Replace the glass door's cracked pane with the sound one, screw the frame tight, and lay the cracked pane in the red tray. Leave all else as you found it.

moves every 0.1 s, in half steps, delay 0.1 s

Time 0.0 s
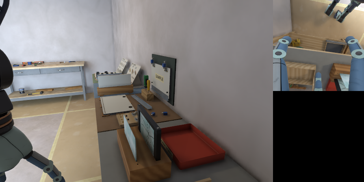C518 R439574309500600500509500600142t500418647i571541647m429541647e360496343

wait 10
B504501503
B513502512
B526505525
B539508536
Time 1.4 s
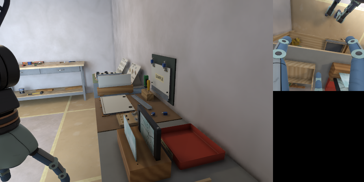C518 R443574311501600500507500600142t500418647i571541647m429541647e362496344

B550510545
B557512552
B561513557
B561513557
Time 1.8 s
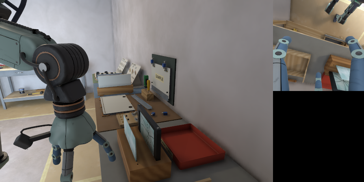C518 R470574328500600500493500600142t500418647i571541647m429541647e383496348

B560513555
B554511550
B546509543
B534507532
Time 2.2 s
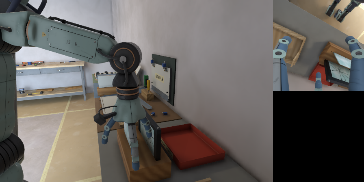C518 R497574352500600500477500597142t500418647i571541647m429541647e408496358

B522505521
B510502510
hold
hold
